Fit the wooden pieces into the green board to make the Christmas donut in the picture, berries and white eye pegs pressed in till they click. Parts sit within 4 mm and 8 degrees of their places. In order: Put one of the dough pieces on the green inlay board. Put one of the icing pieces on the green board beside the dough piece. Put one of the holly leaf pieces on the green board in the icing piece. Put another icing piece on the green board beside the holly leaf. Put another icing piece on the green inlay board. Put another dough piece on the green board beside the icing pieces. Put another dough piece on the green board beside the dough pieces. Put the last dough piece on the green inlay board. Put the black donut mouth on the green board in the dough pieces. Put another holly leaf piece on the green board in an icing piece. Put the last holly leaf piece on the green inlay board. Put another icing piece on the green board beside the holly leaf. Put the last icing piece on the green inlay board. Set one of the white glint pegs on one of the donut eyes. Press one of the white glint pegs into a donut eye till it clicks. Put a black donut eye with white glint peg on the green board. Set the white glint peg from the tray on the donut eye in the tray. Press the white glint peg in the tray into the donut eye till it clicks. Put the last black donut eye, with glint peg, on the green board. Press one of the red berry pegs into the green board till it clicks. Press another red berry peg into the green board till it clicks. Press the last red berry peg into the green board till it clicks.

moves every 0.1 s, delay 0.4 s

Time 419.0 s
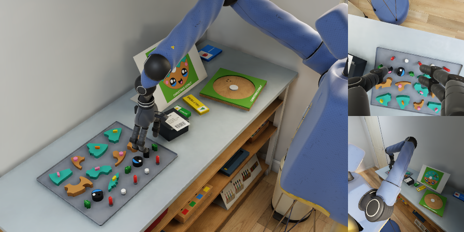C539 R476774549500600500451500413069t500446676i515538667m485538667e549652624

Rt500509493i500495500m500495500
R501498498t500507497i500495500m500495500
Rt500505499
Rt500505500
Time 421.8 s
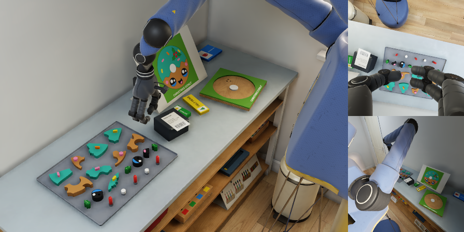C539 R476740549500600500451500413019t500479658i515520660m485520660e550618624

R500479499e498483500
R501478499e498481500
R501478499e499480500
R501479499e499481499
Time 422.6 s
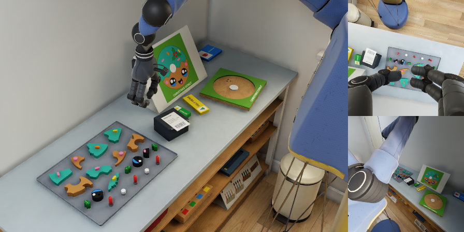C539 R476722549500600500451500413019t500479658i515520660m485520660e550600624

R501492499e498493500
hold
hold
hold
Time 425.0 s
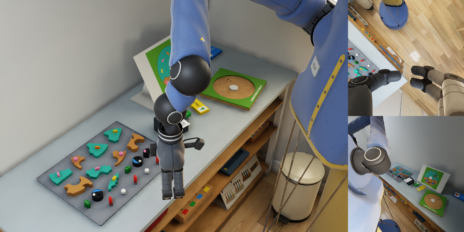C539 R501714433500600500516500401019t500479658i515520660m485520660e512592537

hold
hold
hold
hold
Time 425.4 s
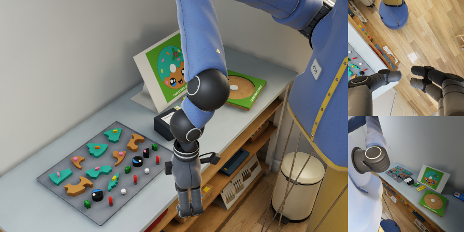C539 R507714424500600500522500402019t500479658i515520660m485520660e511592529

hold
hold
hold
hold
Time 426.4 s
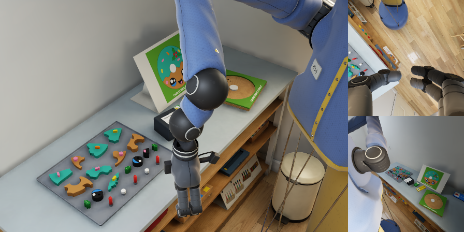C539 R506715428500600500519500402020t500478658i515520660m485520660e509593532

R480527553500516500500e479518546
R479529555500517500500e479522547
R478528556501517500500e481522548
R478530555501517500500e484523547
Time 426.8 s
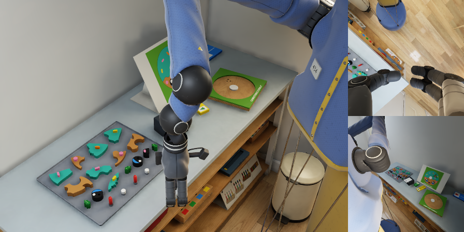C539 R499724444500600500502500400020t500478658i515520660m485520660e501598547

R478529554500517500500e487523547
R479529555500517500500e489523548
R478528555501517500500e491523548
R478529555501517501500e493524548
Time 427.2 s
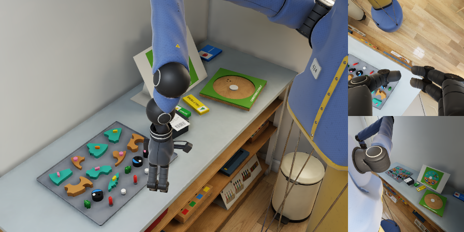C539 R489737468500600499477500403020t500478658i515520660m485520660e494607568

R478529554501516501500e495524547
R478529555500516500500e498522547
R479529554500517500500e500523546
R478529555501517501500e502523547
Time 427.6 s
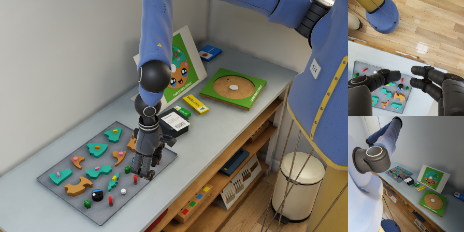C539 R480750492500600500454500411020t500478658i515520660m485520660e490616589

R479528554501517501500e503525543
R478529555501517500500e505523543
R477529556500517500500e507523542
R478529555500517501500e508523540
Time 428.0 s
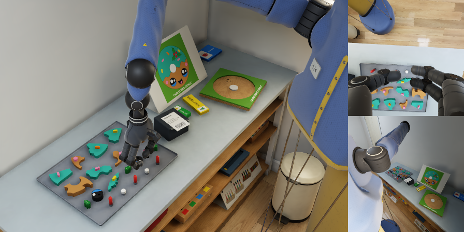C539 R470763515500600500434500425020t500478658i515520660m485520660e490625608

R478528555500517501500e509523538
R479528554500517500500e509524534
R478530554500517501500e510525533
R478531552501517501500
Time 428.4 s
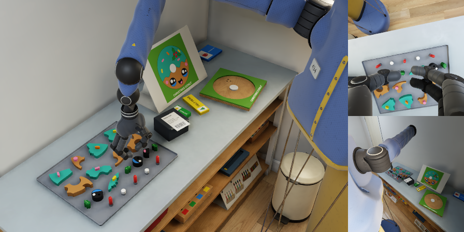C539 R460776539500600500417500444020t500478658i515520660m485520660e493634626

R481533548501517501500e510539530
R485534540500514501500
R490534529500508501500
R493530516500503501500e502529506
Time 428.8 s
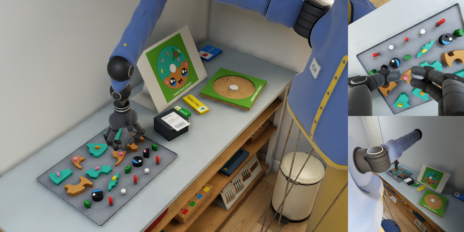C539 R451789562501600500406500466020t500478658i515520660m485520660e497644640

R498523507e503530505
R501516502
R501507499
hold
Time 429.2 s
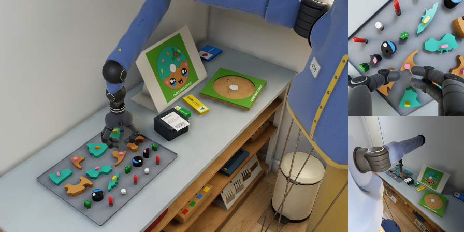C539 R445804575501600500402501480020t500478658i515520660m485520660e500657647

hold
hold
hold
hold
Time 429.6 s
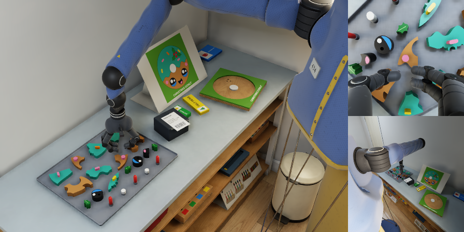C539 R445808576500600500402500480020t500478658i515520660m485520660e501662648

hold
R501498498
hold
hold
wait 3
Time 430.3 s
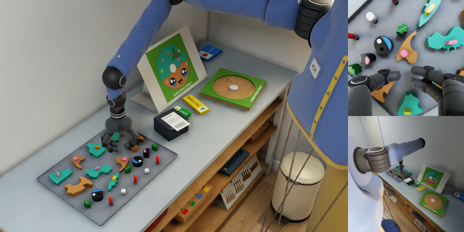C539 R445808576500600500402500480020t500478658i515520660m485520660e500662648

hold
R503497495500498500500
R504496491500496500500
R506497488500492500500
R506498487500488500500
R506498486500487500500
R506498487501488500500
R506499489501491500500
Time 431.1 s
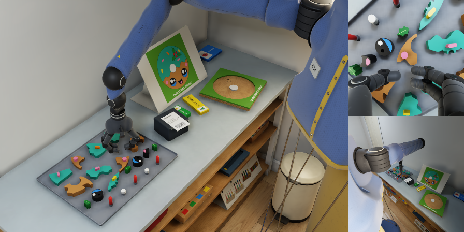C539 R446808574500600500403500476020t500478658i515520660m485520660e500662646

R505499491500494500500
R503499495
hold
hold
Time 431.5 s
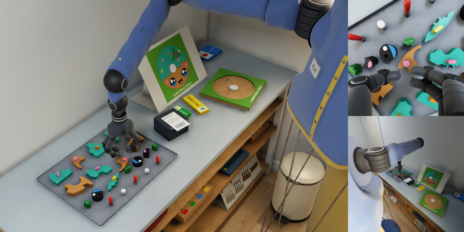C539 R448808568500600500409500459020t500478658i515520660m485520660e498661643

hold
hold
hold
R501504499
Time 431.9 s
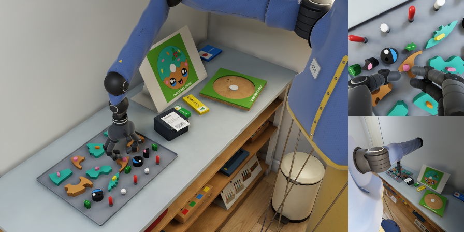C539 R448808567500600500410500456020t500478658i515520660m485520660e498661642

R501509499e498506495
R501510500e497506494
R501508499
R502507499
R501506499
R501504499
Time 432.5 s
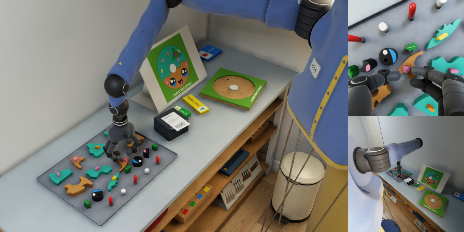C539 R448811567501600500410501456020t500478658i515520660m485520660e497663641

hold
hold
Rt500504500i500496500m500496500
Rt500505500i500495500m500495500
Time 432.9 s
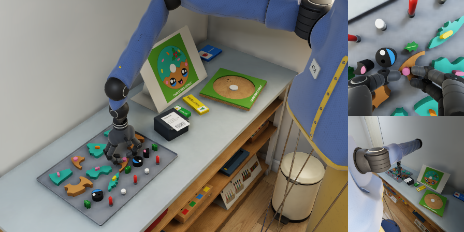C539 R448814567501600500410501456020t500478658i515520660m485520660e497665640

hold
Rt500504500i500495500m500495500
Rt500498500i500500501m500495500
Rm500495500
Ri500501500m500495500
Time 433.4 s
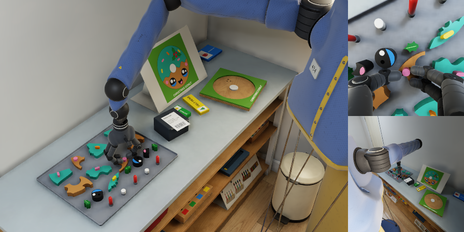C539 R448814567500600500410500456013t500481658i515517660m485517660e497665640

Rm500495500
Rt500502500i500498499m500500499
Rt500505499i500495498m500499499
Rt500508497i500493497m500497498
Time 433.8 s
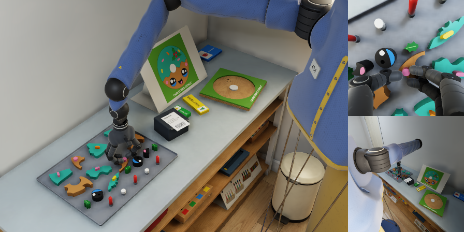C539 R448814566500600500410500456011t500480658i515516661m485511660e497665640

Rt500508497i500493497m500496498
Ri500492497m500496498
R501494499m500497499
R501490499t500507496i500491496
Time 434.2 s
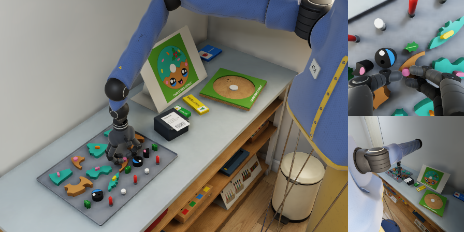C539 R448815567500600500410500456008t500482658i515515660m485509659e497665640

R501485500m500498500
R502482500
R501481500
R501484499i500489495
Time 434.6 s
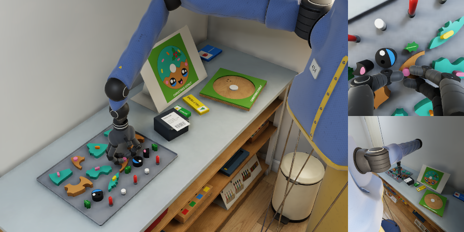C539 R448813566500600500410500456004t500484659i515516661m485505657e497664641

R501490499
Re498498497
hold
hold
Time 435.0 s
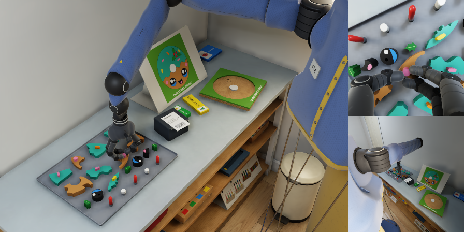C539 R448807567500600500410500456003t500484658i515516661m485503657e498660643

R502491501
R504482503
R509475508
R516472514500499500500
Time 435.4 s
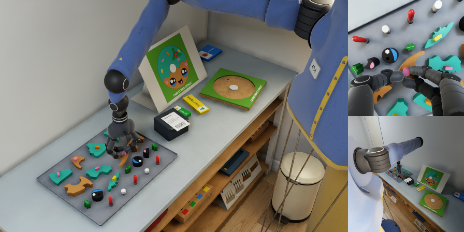C539 R449806566500600500410500456003t500484658i515516661m485503657e498659642

R526473525500497500500e518485530
R534477534500494500500e525485540
R541483541500491500500e530490544
R544488545500490499500e535495547
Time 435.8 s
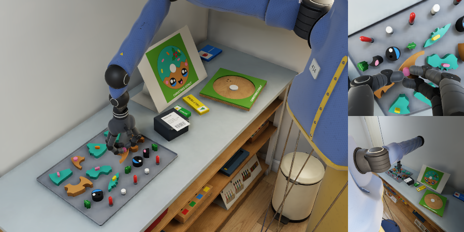C539 R451798569500600500410500456003t500484658i515516661m485503657e501655649

R546494547501490499500e538500547
R546497547501491499500e542503548
R545498546500492499500e544503545
R546499546500492499500
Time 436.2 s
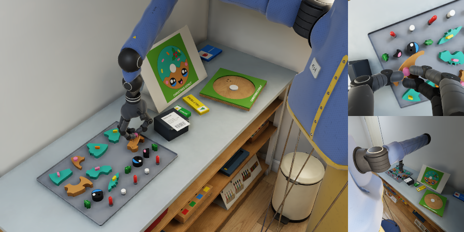C539 R465790584499600500415499447003t500484658i515516661m485503657e514649668

R546498546500492500500
R547498546501492500500
R545498545501492499500
R544499544501492499500
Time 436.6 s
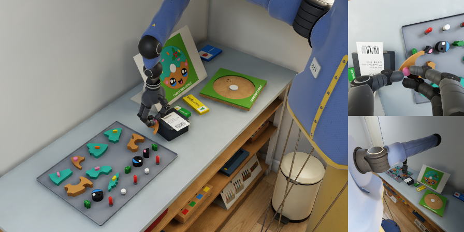C539 R484789604500600499423499436003t500484658i515516661m485503657e534650688

R543499543501492499500
R542499543501492500500
R541498542500492500500
R541499541500493499500e576523521
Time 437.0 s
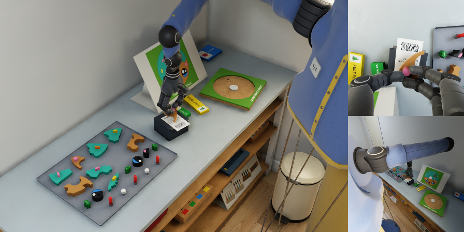C539 R503789623500600500431499427003t500484658i515516661m485503657e561657706

R541499540501493499500
R539499539501493500500
R540499540501493500500e576522506
R541499542501493499500e577522502
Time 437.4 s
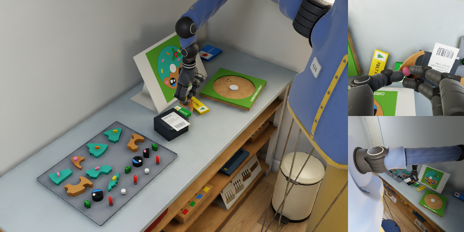C539 R521789642500600499440499420003t500484658i515516661m485503657e592665717

R541498542501493500500e576518497
R542499543501492500500e575514493
R545499545501492500500e575510489
R545499546501492500500e572506486
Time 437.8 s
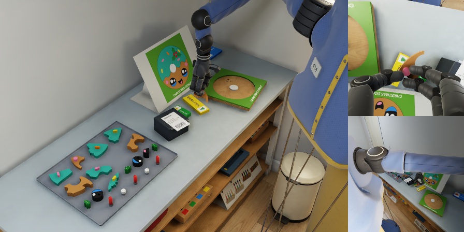C539 R538789659500600499449499414003t500484658i515516661m485503657e625675720

R546499547501492499500e566503484
R546500547501492499500t500506497i500488494e562503481
R544501546501491500500e556500480
R544505546501490500500e551498480
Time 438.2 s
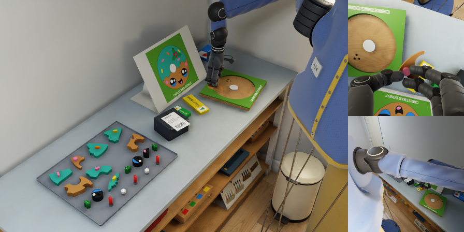C539 R556789677500600499459499409003t500484658i515516661m485503657e657680716

R543509545501489500500
R539515540501492500500e528480489
R532519533501495500500e517478494
R523523524502497500500e507479499
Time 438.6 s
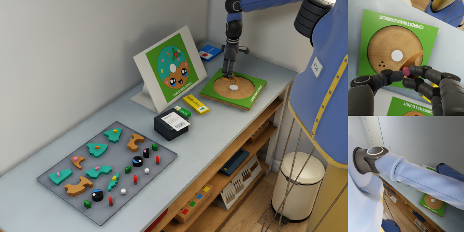C539 R575790697500600499471499404003t500484659i515516661m485503657e681680707

R515526516e497484503
R508523509501500500500
R503517503
R500509499
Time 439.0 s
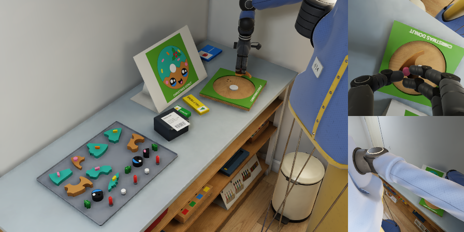C539 R591797714500600499482499402003t500484659i515516661m485503657e691672703

hold
hold
hold
hold
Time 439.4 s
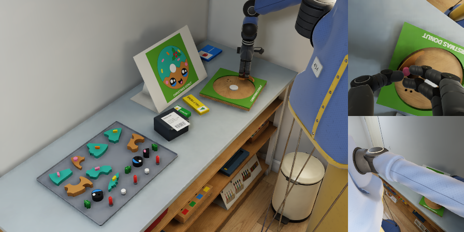C539 R594806717500600500482500402003t500484659i515516661m485503657e689670704

hold
R497499499
R497499499
hold
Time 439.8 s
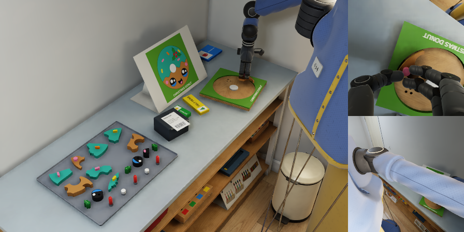C539 R594807717500600500482500402003t500484659i515516661m485503657e689670704

hold
hold
hold
hold
R500503500
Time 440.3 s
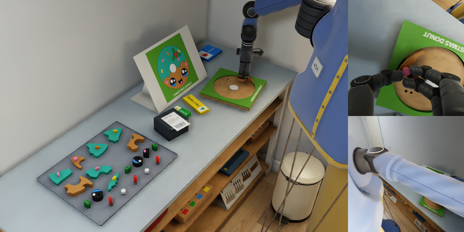C539 R594807717500600500482500402003t500484659i515516661m485503657e689670705

R501506501
R500506501
R499504499
R499504498e497507501
R500504499e499508500
R500503499
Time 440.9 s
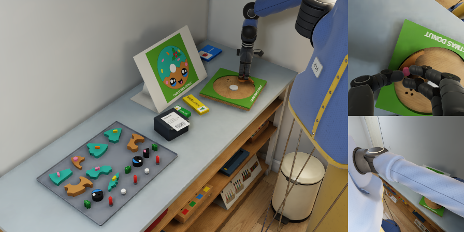C539 R594809718500600500482500402003t500484659i515516661m485503657e688671705

R501502500
hold
hold
hold
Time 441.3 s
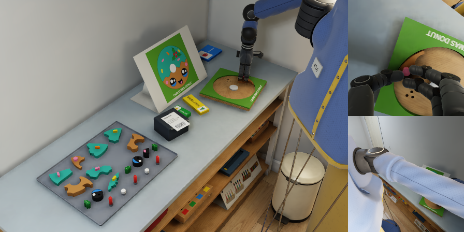C539 R594811718500600500482500402003t500484659i515516661m485503657e688673705

Rt500503499i500494497
Rt500500501i500499500
Rt500498500i500501500m500502500
Rt500497500i500503500m500503500
Rt500496500i500504500m500505500
Rt500495500i500505500m500510501
Rt500498499i500503499m500512502
Rt500500499i500500499m500510502
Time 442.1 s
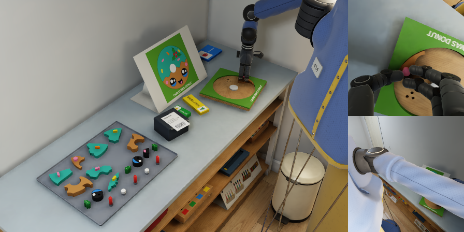C539 R594811718500600500482500402005t500482659i515516661m485504657e688673705

Ri500498499m500506502
hold
R499496499
R499491499t500501500
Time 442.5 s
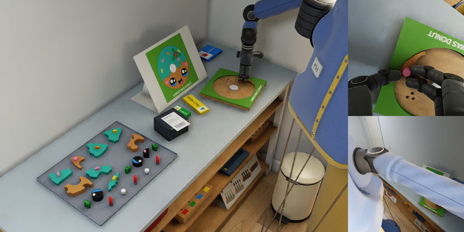C539 R594812718500600500482500402017t500478659i515521661m485514659e688673705

R498483497
R497477495e499492501
R490472489e495492503
R481469481e489494506
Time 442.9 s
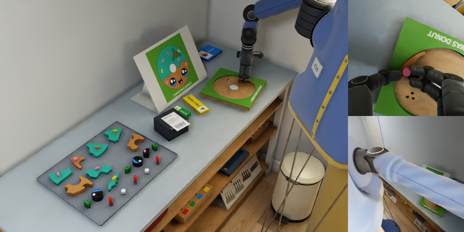C539 R594811718500600500482500402017t500479658i515519660m485518660e689672705

R469471470t500501500i500499500m500499500e478498511
R460478461499498499500t500503499i500497499m500498499e465499517
R452484454t500501500i500499500m500499500e453501521
R450491451499498500500t500502499i500498499m500498499e446507520
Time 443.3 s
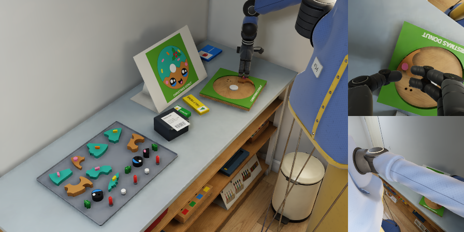C539 R592801715500600500482500402016t500480658i515519660m485518660e688668705

R450494451500498500500t500500501i500500501m500500501e440508519
R451498451500498500500i500500501e434506518
R451498451499498500500i500500501e431502516
R451499450499498500500e427501513
